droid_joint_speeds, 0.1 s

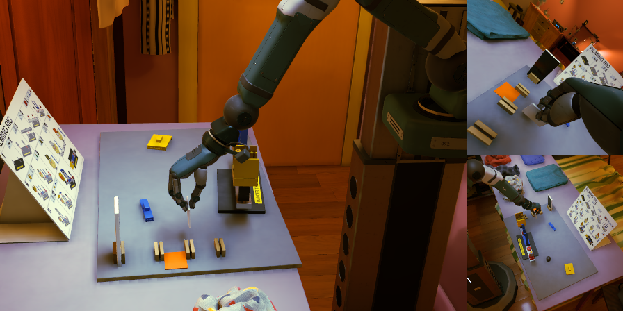R joints 85 46 106 -9 2, 124 -579 102, 2 0 -100, 6 -100 0, 0, tips 15 41 124, 24 54 125, 6 54 126. Torso joints 715. Base. Camera 1398 -639 885, -88 11 -46, 10 99 4

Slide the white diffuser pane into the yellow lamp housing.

[0.04, -0.01, 0.01, 0.00, -0.02, 1.00, 0.000, 0.000, 0.000, 0.000, 0.000, 0.000, 0.000, 0.000, 0.000, 0.000, 0.010, 0.000, 0.00]
